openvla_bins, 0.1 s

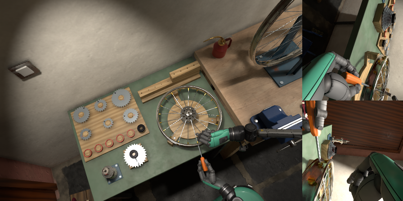R 219 156 1038, -71 -26 66, -67 56 -49, 0, tips 21 44 80, 17 48 125, 6 44 75, -10 40 66, -23 39 60. L 251 296 1071, -25 -93 25, 59 -35 -73, 11, tips 16 -32 124, 23 -59 125, 6 -57 125, -10 -43 56, -22 -42 50. Base. Camera 1181, -11 -39 -91

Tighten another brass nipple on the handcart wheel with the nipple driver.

128 128 128 128 128 128 0 128 128 128 128 128 128 128 128 128 128 128 128 128 128 128 128 129 127 126 121 130 0 128 128 128 128 128 128 128 128 128 128 128 128 128 128 128 128 128 128
